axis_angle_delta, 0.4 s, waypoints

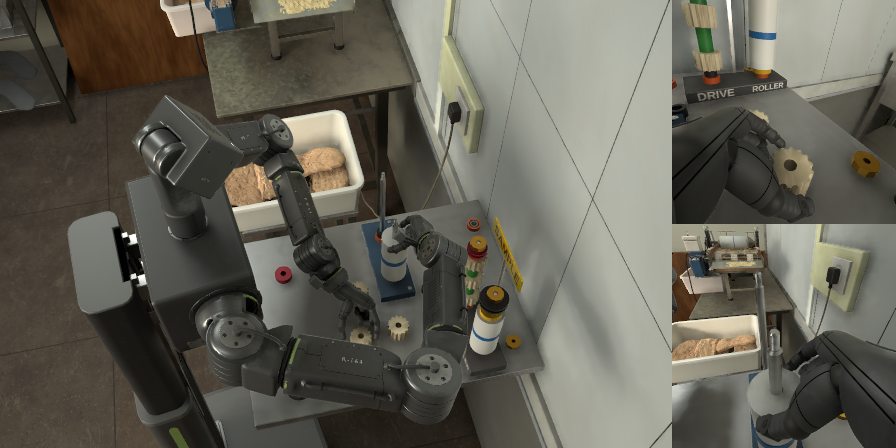R 451 45 176, -49 40 -78, 64 77 0, 32, tips 13 9 104, 13 69 105, 5 38 53, -9 36 47, -19 35 43. L 325 -72 30, -25 -68 -69, -94 34 0, 39, tips 13 -4 105, 13 -74 106, 5 -37 63, -8 -34 55, -18 -33 50. Base. Camera 91 -784 1476, 16 57 -81, 95 -32 -4

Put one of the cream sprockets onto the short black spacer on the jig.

right position: 0.1 0.0 0.1; rotation: -0.95 0.31 0.01 0.1; gripper: 3.4; thumb: 0.0 -0.1 0.0; index: 0.0 0.1 0.0; middle: 0.0 0.0 0.0; ring: 0.0 0.0 0.0; little: 0.0 0.0 0.0
left position: 0.0 0.0 -0.1; gripper: 2.1; thumb: 0.0 -1.2 0.0; index: 0.0 1.2 0.0; middle: 0.0 0.0 0.0; ring: 0.0 0.0 0.0; little: 0.0 0.0 -0.1
base: 0.0 0.0 0.0
